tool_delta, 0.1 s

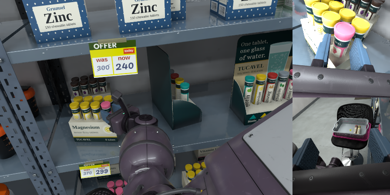R 532 368 511, -91 7 -41, -41 -4 91, 94. L -159 436 625, -71 10 70, 70 0 71, 37. Camera 555, -4 52 85, 100 8 0

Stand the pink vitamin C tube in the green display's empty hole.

R500500500 L499500512500500500500
